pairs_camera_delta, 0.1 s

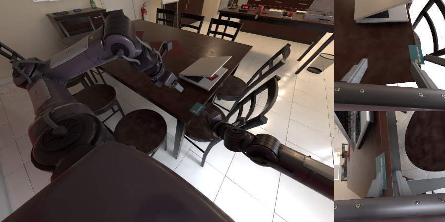R 188 21 569, -21 -36 91, 42 80 42, 26. L 27 -124 509, 48 16 86, 66 58 -48, 90. Camera 457, 0 -63 -77

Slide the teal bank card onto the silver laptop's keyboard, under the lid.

R: position x=-4 y=-5 z=+4 | L: position x=+0 y=+0 z=+0
